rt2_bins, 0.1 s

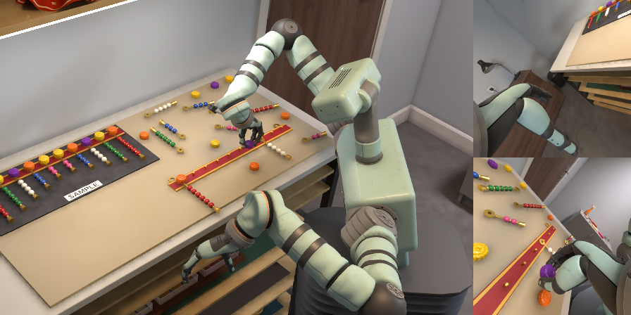R 389 -244 73, 1 1 -100, -71 -70 -1, 22, tips 13 22 104, 18 57 105, 3 57 105. L 476 374 181, 0 0 -100, -96 -29 0, 81, tips 13 10 103, 18 -89 104, 3 -90 105. Base. Camera 485 1325 1227, -3 -79 -61, -100 -3 9

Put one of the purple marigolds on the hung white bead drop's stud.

0 120 111 127 128 128 106 231 128 128 128 128 128 128 128 128 128 128 128 128 128 128 128 0 128 128 128 128 128 128 128 128 128 128 128 128
